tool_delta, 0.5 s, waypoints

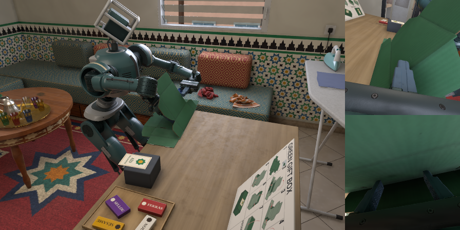R 0 707 1304, 74 62 -26, 33 0 94, 80. L 52 615 1415, -42 17 -89, -90 0 43, 0. Base. Camera 725, -1 47 88, 100 2 0

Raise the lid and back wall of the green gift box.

R510499506500504500500 L513401487492506500501 B500500500
